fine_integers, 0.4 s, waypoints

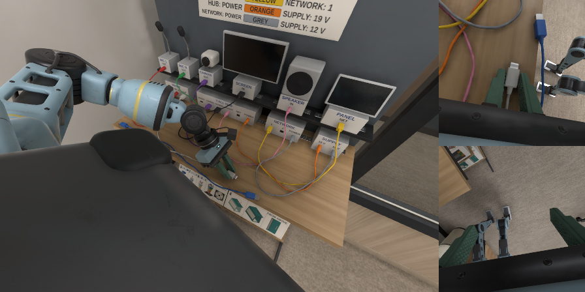R 433 -276 307, 0 0 -100, 0 -100 0, 110. L 415 243 16, 11 -57 -81, -98 -20 0, 21. Base. Head 44 50. Camera 175 54 510, 46 45 -77, 70 -71 0
43295,-27585,30655,-31412,3,0,11000,41450,24291,1641,20643,-16916,6615,2098,0,0,0,7744,8729

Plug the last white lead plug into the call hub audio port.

43301,-27590,30650,-31412,2,1,11000,41472,24271,1646,20640,-16918,6605,0,15,7,-2,7725,8728
